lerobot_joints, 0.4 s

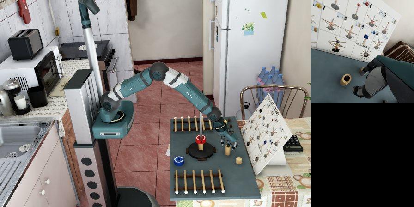R joints 8 51 85 18 19, 698 -61 97, -12 21 -97, 90 -38 -20, 22, tips 15 21 124, 15 73 125, 6 43 73. Torso joints 637. Base. Camera 531 -1474 1192, -13 86 -50, 99 11 -8
{"j1.pos": 7.7, "j2.pos": 50.7, "j3.pos": 85.2, "j4.pos": 17.5, "j5.pos": 19.0, "grip.pos": 23, "thumb_x.pos": 15.1, "thumb_y.pos": 20.5, "thumb_z.pos": 123.8, "index_x.pos": 15.4, "index_y.pos": 72.5, "index_z.pos": 125.1, "middle_x.pos": 6.3, "middle_y.pos": 43.4, "middle_z.pos": 73.4, "t1.pos": 637.5, "forward.pos": 0.0, "left.pos": 0.0, "turn_left.pos": 0.0}

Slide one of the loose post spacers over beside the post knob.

{"j1.pos": 7.3, "j2.pos": 51.2, "j3.pos": 85.4, "j4.pos": 16.7, "j5.pos": 19.0, "grip.pos": 29, "thumb_x.pos": 15.1, "thumb_y.pos": 17.3, "thumb_z.pos": 124.2, "index_x.pos": 15.3, "index_y.pos": 76.8, "index_z.pos": 125.5, "middle_x.pos": 6.0, "middle_y.pos": 43.5, "middle_z.pos": 74.4, "t1.pos": 637.3, "forward.pos": 0.0, "left.pos": 0.0, "turn_left.pos": 0.0}
